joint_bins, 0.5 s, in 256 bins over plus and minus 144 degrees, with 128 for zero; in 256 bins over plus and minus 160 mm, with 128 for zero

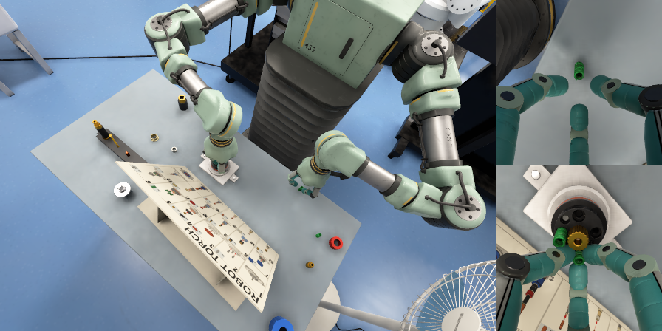R joints 79 21 -86 99 -137 112 115, 482 -58 80, 0 -1 -100, -26 96 -1, 7, tips 0 -13 146, 11 6 147, -8 4 144. L joints 70 46 -86 132 -144 111 110, 355 185 53, 0 0 -100, 49 87 0, 24, tips 0 21 146, 17 -10 146, -17 -10 146. Torso joints 320. Base. Camera 723 143 744, -40 -17 -90, -62 78 12

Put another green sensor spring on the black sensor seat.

128 128 128 128 128 128 128 0 128 128 128 128 128 128 128 129 128 128 128 128 128 128 128 128 44 128 128 128 128 128 128 128 128 128 128 128 128 128
